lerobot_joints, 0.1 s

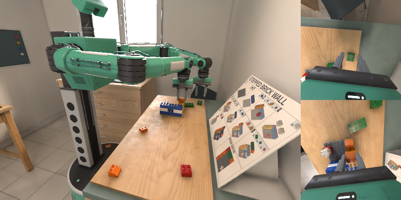R joints 87 12 -92 80 -93 87 -20, 630 21 92, 1 0 -100, 100 -3 0, 31. L joints 92 26 -102 65 97 -80 -58, 742 192 73, 0 -1 -100, 99 -12 0, 44. Torso joints 628. Base. Camera 690 -795 406, -28 89 -37, 96 30 -1
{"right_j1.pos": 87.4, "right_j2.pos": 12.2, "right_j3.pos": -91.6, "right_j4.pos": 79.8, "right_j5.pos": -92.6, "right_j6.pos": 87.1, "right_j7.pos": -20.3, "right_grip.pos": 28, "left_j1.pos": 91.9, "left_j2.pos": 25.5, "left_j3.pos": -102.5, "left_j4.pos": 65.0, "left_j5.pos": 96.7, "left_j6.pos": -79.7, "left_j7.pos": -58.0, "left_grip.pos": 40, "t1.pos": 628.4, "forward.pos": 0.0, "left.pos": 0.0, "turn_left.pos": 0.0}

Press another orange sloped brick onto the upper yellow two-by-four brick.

{"right_j1.pos": 86.7, "right_j2.pos": 12.3, "right_j3.pos": -92.0, "right_j4.pos": 79.8, "right_j5.pos": -93.1, "right_j6.pos": 86.5, "right_j7.pos": -20.3, "right_grip.pos": 0, "left_j1.pos": 91.9, "left_j2.pos": 25.6, "left_j3.pos": -102.5, "left_j4.pos": 65.0, "left_j5.pos": 96.7, "left_j6.pos": -79.7, "left_j7.pos": -58.0, "left_grip.pos": 40, "t1.pos": 628.4, "forward.pos": -0.1, "left.pos": -0.1, "turn_left.pos": 0.0}
